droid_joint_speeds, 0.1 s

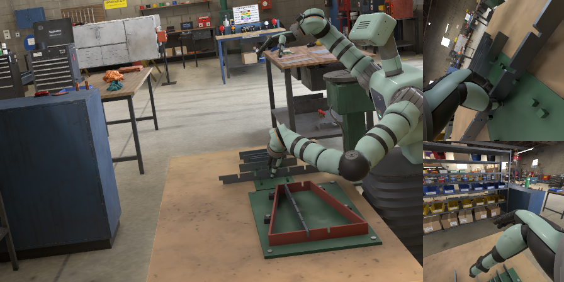R joints 146 61 -82 110 -134 102 -75, 503 -43 431, 54 51 -67, 75 -66 10, 81, tips 13 -10 103, 18 89 104, 3 90 105. L joints 59 50 -39 102 102 -72 -20, 543 100 18, 26 -7 -96, -7 99 -9, 4, tips 13 -32 105, 18 -48 106, 3 -49 105. Torso joints 179. Base. Camera 587 1933 646, 8 -96 -25, -99 -5 -13

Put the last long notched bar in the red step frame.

[0.00, -0.01, 0.00, -0.01, 0.00, 0.00, 0.00, 0.00, 0.000, 0.000, 0.000, 0.000, 0.000, 0.000, 0.000, 0.000, 0.000, 0.00, 0.00, 0.00, 0.00, 0.00, 0.00, -0.01, 1.00, 0.000, -0.059, -0.031, -0.009, 0.038, -0.028, 0.002, 0.019, -0.020, 0.000, 0.000, 0.000, 0.00]
